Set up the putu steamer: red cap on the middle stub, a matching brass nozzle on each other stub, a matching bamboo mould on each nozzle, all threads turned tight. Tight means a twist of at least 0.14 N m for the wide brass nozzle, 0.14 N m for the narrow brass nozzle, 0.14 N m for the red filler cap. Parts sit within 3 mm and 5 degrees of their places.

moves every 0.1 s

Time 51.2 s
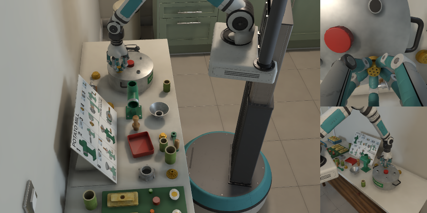C545 R448810634499600499411499454021t500482647i518494647m511515648r490515647l482495647e516671625

R503501501500553499500
R503501500500553500500
R503501500500553500500
R502501500500553499500
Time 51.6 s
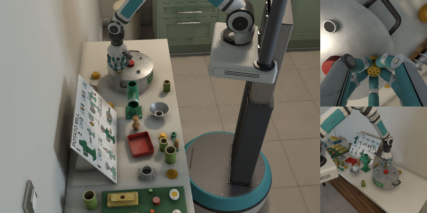C545 R448810634499600500405499530021t500482647i518494647m511515648r490515647l482495647e516671625

R502501500500553499500
R502501500500553499500
R502501500499553500500
R502501500499553500500
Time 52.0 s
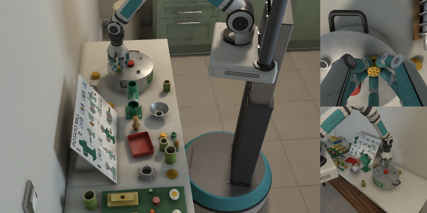C545 R448810634500600500446499584021t500482647i518494647m511515648r489515647l482495647e516671625

R502501500499553499500
R502501500500553499500
R502501500500553500500
R501500500499553500500
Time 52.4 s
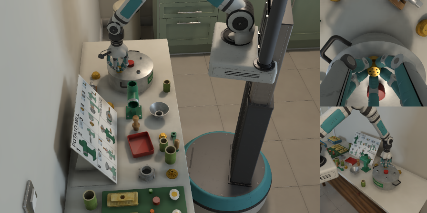C545 R448810634500600501531499595021t500482647i518494647m511515648r490515647l482495647e516671624

R501500500499553500500t500510495l513505493
R501500500499552500500
R501500500499552500500
R501500501499553500500
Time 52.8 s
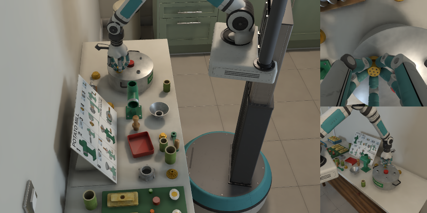C545 R448810634500600500589500545021t500482647i518494647m511515648r490515647l482495647e516672624

R501500501500543500500
R501500501500523500500
hold
hold
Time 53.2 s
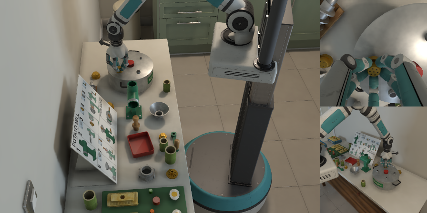C545 R448810634501600500600499507021t500482647i518494647m511515648r490515647l482495647e515672624

R501500501500498501500t500508496i489503494m493489493r507491494l511505494
R501500501500496501500t500503499i496501498m497496498r503497498l504502498
R501500501499495500500t500499500i500499500m501500500r500501500l499500500
R501500501499494500500i501499500m501500500
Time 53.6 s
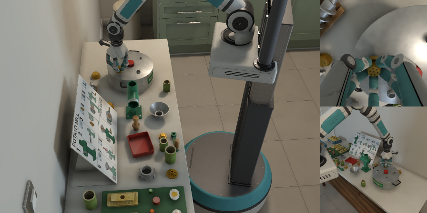C545 R448810634500600500599500511022t500481647i519494647m511516648r489515647l482495647e515672625

R501500501500491501500t500499500m501501500r500501500l499500500
R502500500500485501500i501500500m502501500r500501500l499500500
R502500500500470500500t500497500i503499500m503502500r499502500l497499500
R501500501500455500500t500493499i506498500m506506500r496505500l494498500
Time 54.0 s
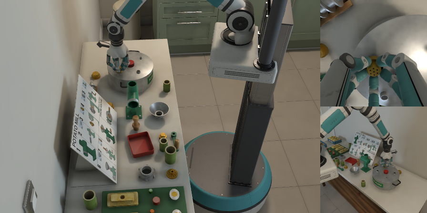C545 R448811634500600500593500537025t500479648i521493647m512517647r489517647l480494647e516672624

R501500501500448500500t500489499i509497500m507508500r495507500l492497500
R501499501500447500500i509497500r494507499l492497499
R502498501500447500500t500496500i505498500r496505500
R501499501500448500500i501500500
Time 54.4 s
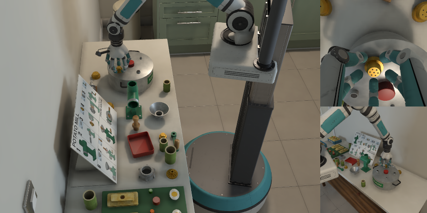C545 R448811634500600500539500592045t500469647i529490647m518525647r483524646l472491646e516672624

R501499501500448500500m500500499r499501500
R501499501500447500500
R501499501499447500500
R501499501499447500500
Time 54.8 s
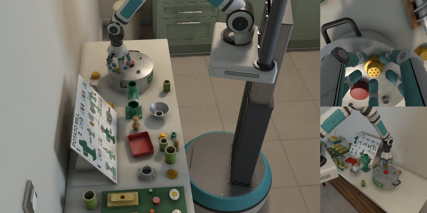C545 R448811634500600500471500596045t500469647i529491647m518525646r482525647l471491646e516672625

R501499501500448500500
R502500501500448500500
R502500500500447500500
R501501501500447500500
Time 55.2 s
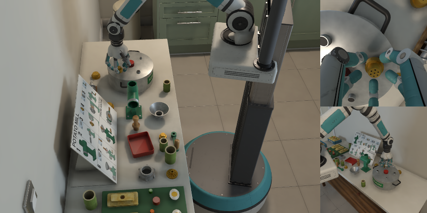C545 R448811634500600500407500538045t500469647i529491647m518524646r482525647l471491646e515672625

R501501501500447500500
R501501501500447500500
R501500501500448500500
R501500500500448500500
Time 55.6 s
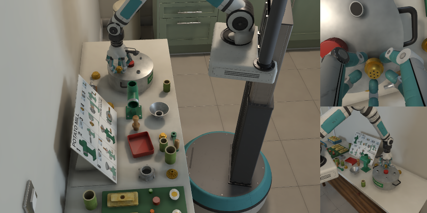C545 R448812634500600500408500460045t500469647i529491647m518524646r482525647l471491646e515672625

R501501500500447500500
R501501501500447500500
R501500501500447500500
R501500501500448500500
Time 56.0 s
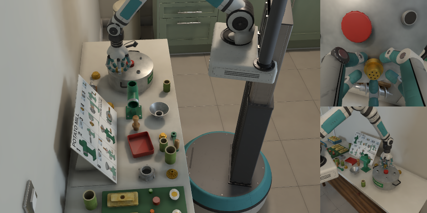C545 R448812634500600500464500407045t500469647i529491647m518525646r482525647l471491646e515673625

R501501500500448500500
R501501500500447500500
R502500501500447500500
R502500501499447500500
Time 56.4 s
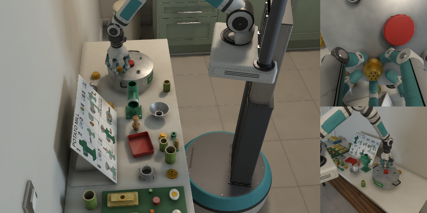C545 R448813634500600500542500409045t500469647i529491647m518525646r482525647l471491646e515673625

R501500501499447500500
R501501501500448501500
R501500501500458501500
R501499500500478500500
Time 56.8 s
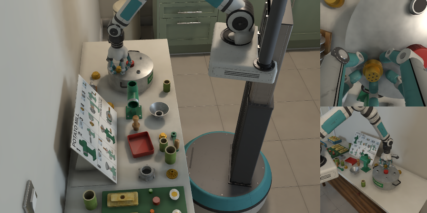C545 R448814634500600500592500461045t500469647i529491647m518525646r482525647l471491646e514673625

hold
hold
hold
R501499501500502500500t500504500i497501500m499498500r502498500l503501500
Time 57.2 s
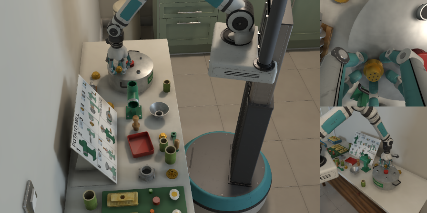C545 R448813634500600500594500466045t500469647i529491647m518525646r482525647l471491646e514674625

R501499501500504500500t500505500i495501500m498497500r503496500l504501500
R501499501500505501500t500505500l504501500
R502499500500505501500t500505500i495502500m497497500r503496500l504501500
R501499500500505500500t500505500i495502500m497497500r503496500l504501500
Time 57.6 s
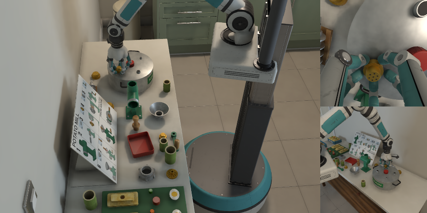C545 R448813634500600500591500460036t500475647i524492647m516522646r485521647l475492646e515673625

R501499500500508500500t500501500i495502500m497497500r503496500l504501500
R501500501500524500500i499500499m498496500r503496500l505501500
R502500501499542500500i500500499m497496500r500500499l501500500
R501500501499550500500t500504499i495502498m499498499r502497498l503501499
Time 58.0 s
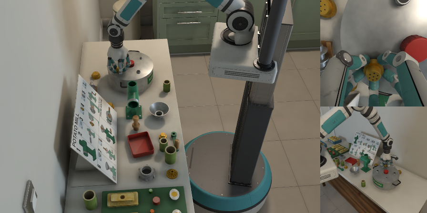C545 R448813634500600500571500430031t500475647i523492647m514519647r487519647l477493647e514673625

R501500501500552500500t500507497i490504496m496496497r504493496l507502496
R501500501500552500500t500510496i486506494m494492495r507489495l512504494
R501499500500552500500t500510495i486506493m493491494r508488493l513503493
R501499500500552500500r507488494l513503494
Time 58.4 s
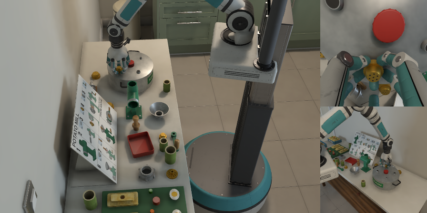C545 R448814634500600500511500401029t500477647i522492647m513518646r487519647l478493646e514674625

R501499500500552500500t500509496
R501499500500552500500i487505494
R501499500499552500500
R502499501499552500500
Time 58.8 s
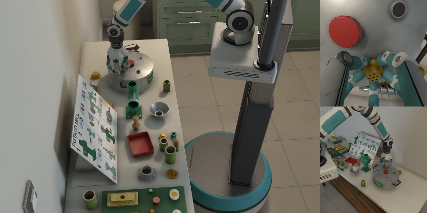C545 R448814634500600500430500428029t500477647i521492647m513518646r487518647l478493646e514674625

R502499501500552500500
R501499500500552500500
R501499500500552500500
R502499501500552500500
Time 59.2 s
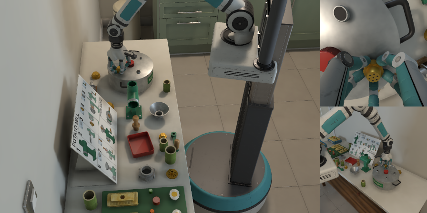C545 R448814634500600500400500498029t500478647i521493647m513519646r487518647l478493646e514674625

R502500500500552500500
R502500500499552500500
R502499501499552500500
R502500501500552500500
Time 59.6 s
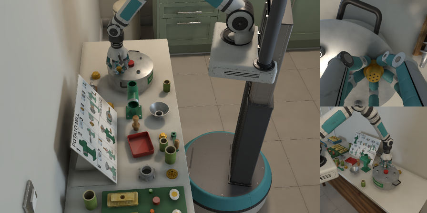C545 R448814634500600500428500570029t500478647i521493647m513519646r487519647l478493646e514674625

R502500500500552500500
R502499500500552500500
R502500500500552500500
R502500500500552500500
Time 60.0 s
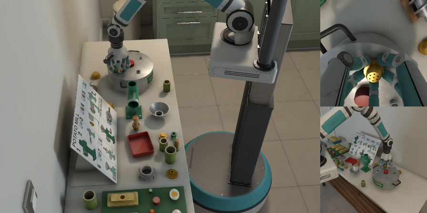C545 R448814634500600500488500599029t500478647i522493647m513519646r487519647l478493646e514674625

R502500500500552500500
R502500500500552500500m493490494l512504494
R502500500500552500500
R502500500499552500500
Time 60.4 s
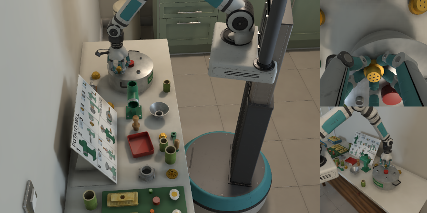C545 R448814634500600500562500579029t500478647i522493647m513519646r487519647l478493646e514674625

R502500500499552500500
R502500500500552500500
R502500500500538500500
R502500500500517500500
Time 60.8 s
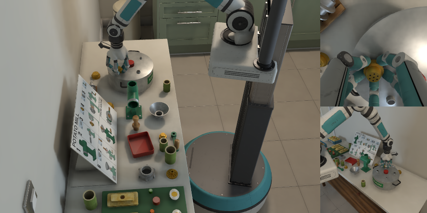C545 R448814634500600500599500510029t500478647i522493647m513518646r488519647l478493646e514674625

hold
hold
R502500500500498500500t500506498i491505496m495494497r504491496l509503496
R502500500500496500500t500502499i497501499m499498499r501497499l503501499
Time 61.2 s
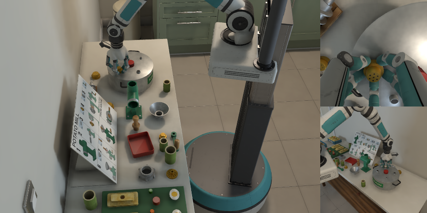C545 R448814634500600500600500507029t500477647i522493647m513519646r487519647l478493646e514674625

R502500500500495500500t500499500i500499500m501500500r500501500l499500500
R501500500500494500500i500499500m501500500r500501500
R501500500500491500500i500500499m500501500r500501500l499500500
R501500501500485500500t500499500i501500500m500501500r499501500
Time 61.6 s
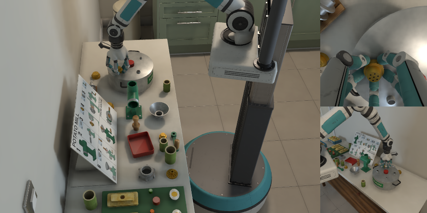C545 R448814634500600500599500517032t500476647i523492648m514520646r487520647l477493647e514674625

R501499501500470500500t500497499i503499499m502503499r498503499l497499499
R501499501500456500500t500493499i507498499m505506499r496505499l494498499
R501499500500450500500i506498499m505505500r496504500l495498500
R501499500500449500500t500497500i503499500m503503501
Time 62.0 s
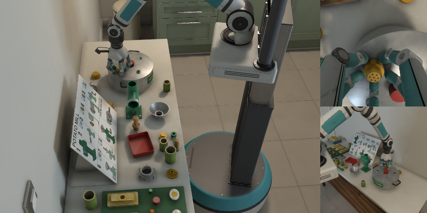C545 R448814633500600500573500568044t500470646i528490646m518525646r484524646l472491646e514674625

R501499501499449500500m500500501
R501499501499449500500
R501499501500450500500
R502499501500449501500
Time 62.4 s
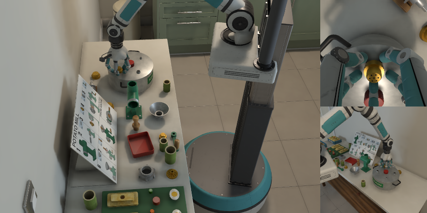C545 R448814634500600500515500599045t500469646i529490647m518525647r482524647l472491646e514674625

R502499501500449500500
R501499501500449500500
R500499500500449500500
R501499501500449500500
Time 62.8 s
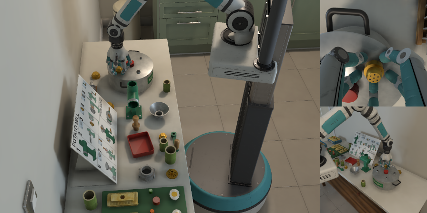C545 R448814634500600500434500575045t500469646i529490647m518525647r482524647l471491646e514674625

R501499501500449500500
R501499501500450500500
R501499501500450500500
R501499500500449500500
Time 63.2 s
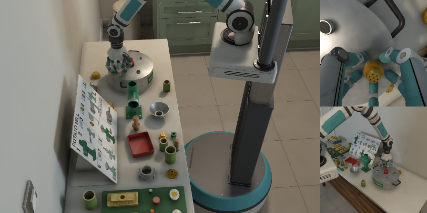C545 R448814634500600500402500519045t500469646i529490647m518525647r482524647l471491646e514674625

R501499500500449500500
R501499501500449500500
R502499501500449500500
R502499501500449500500
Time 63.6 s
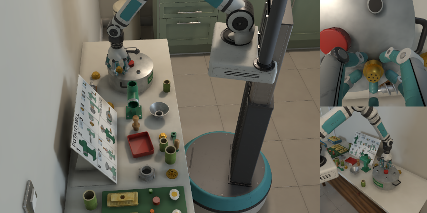C545 R448814634500600500422500437045t500469646i529490647m518525647r482524647l471491646e514674625

R501499501500449500500
R501499501500449500500
R501499500500449500500
R501499500500449500500
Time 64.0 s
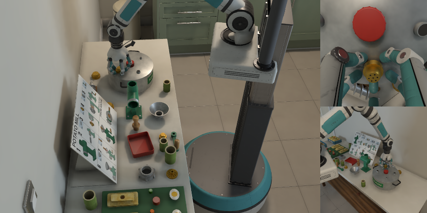C545 R448814634500600500488500401045t500469646i529490647m518525647r482524647l471491646e514674625

R501499501500449501500
R501499501500449501500
R501499501500449500500
R501499501500449500500
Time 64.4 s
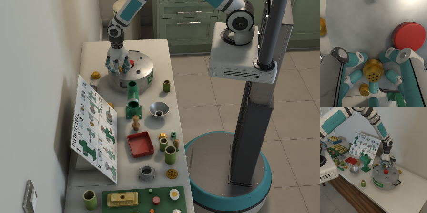C545 R448814634500600500561500421045t500469646i529490647m518525647r482524647l471491646e514674625

R501499501500459500500
R501499501500479500500
R501499500
hold
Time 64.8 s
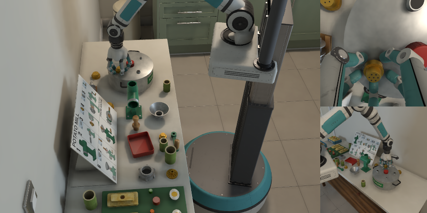C545 R448814634500600500586500449045t500469646i529490647m518525647r482524647l471491646e514674625

hold
R501499501500503500500t500503500i497501500m498497500r502497500l502501500
R502499501500504500500t500505500i495502500m497496500r503496500l504501500
R502499501500505500500i495502500m497496500r503496500
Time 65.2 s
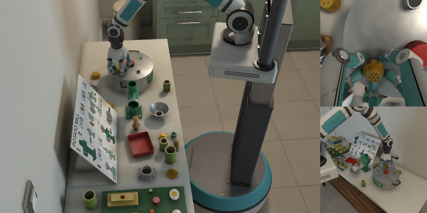C545 R448814634500600500584500446040t500472646i527491647m516523647r484522647l473491646e514674625

R501499501500505500500t500505500i495502500m497496500r503496500l504501500
R501499500500504500500t500505500i495502500m497496500r503496500l504502500
R501499500500508500500t500505500i495502500m497496500r503496500l504502500
R501499500500525500500t500499500i499500500m498498500r500499500l504502500
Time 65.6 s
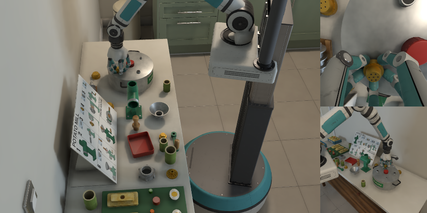C545 R448814634500600500579500439032t500476647i523492648m514519647r486519647l477493647e514674625

R502500500499542500500t500502499i497501499m499498499r501498499l501500500
R502500500499549501500t500506497i492503496m496494496r504494496l505501497
R501500501500551500500t500510496i488505494m493491495r507490495l509503495
R501499501500552500500t500511495i486505493m492490494r508489494l512504494
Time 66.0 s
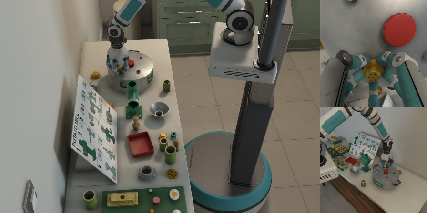C545 R448814633500600500531500405030t500476647i522492647m513518647r487518647l478493647e514674625

R501499500500552500500
R502499500500552500500l512503494
R502499500500552500500
R502499500500551500500
